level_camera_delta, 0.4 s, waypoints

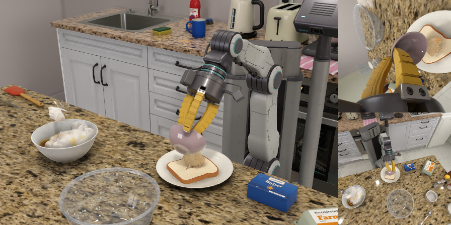R 34 461 899, -42 74 -52, 15 62 77, 9. Camera 601, -1 41 91, 100 2 0

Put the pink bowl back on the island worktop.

R474503523528466526494
